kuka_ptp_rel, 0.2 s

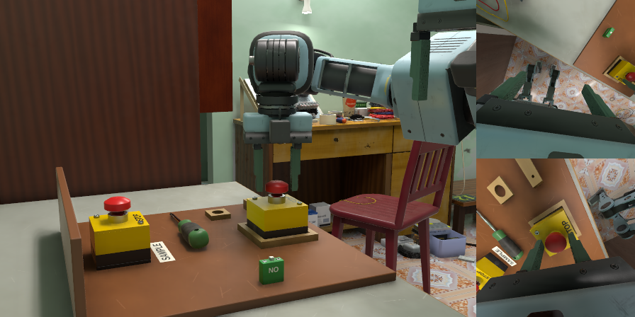R joints 11 96 33 130 101 -93 168, 367 -390 106, 0 0 -100, -83 56 0, 49. L joints 149 1 -74 93 117 -103 99, 359 -69 275, 0 0 -100, 0 -100 0, 110. Torso joints 296. Base. Camera 936 244 312, -60 -78 -19, -79 61 -1

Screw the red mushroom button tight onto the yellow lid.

R: PTP_REL {A1 0.22, A2 0.59, A3 4.72, A4 -0.45, A5 3.60, A6 -3.37, A7 0.65}
R: GRIP(88.6)
L: PTP_REL {A1 0.12, A2 -0.02, A3 0.08, A4 -0.06, A5 0.07, A6 -0.08, A7 0.01}
SET_torso({t1 -0.9})
